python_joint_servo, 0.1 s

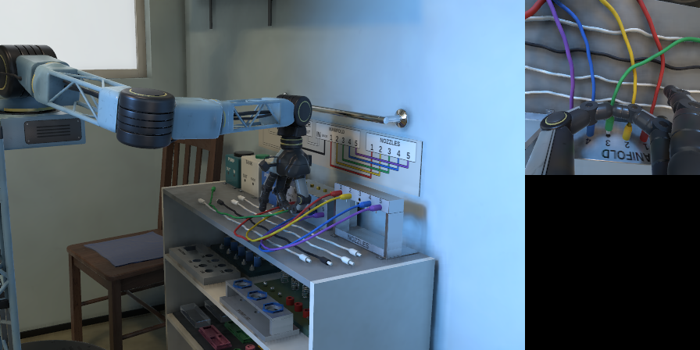R joints 78 99 88 97 81 -88 108, 654 -364 43, 0 0 -100, -1 100 0, 0, tips 0 -11 158, 30 94 176, 0 7 160, -30 94 176. Torso joints 540. Camera -270 -1702 491, 52 83 -21, 85 -53 0
arm.servo_j([1.364, 1.732, 1.528, 1.687, 1.407, -1.544, 1.884])
arm.gripper.move(0.000)
arm.move_thumb(0.000, -0.011, 0.158)
arm.move_index(0.030, 0.094, 0.176)
arm.move_middle(0.000, 0.007, 0.160)
arm.move_ring(-0.030, 0.094, 0.176)
torso.move(0.540)

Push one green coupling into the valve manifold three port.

arm.servo_j([1.354, 1.731, 1.528, 1.675, 1.408, -1.542, 1.882])
arm.move_thumb(0.000, -0.002, 0.152)
arm.move_middle(0.000, -0.008, 0.151)
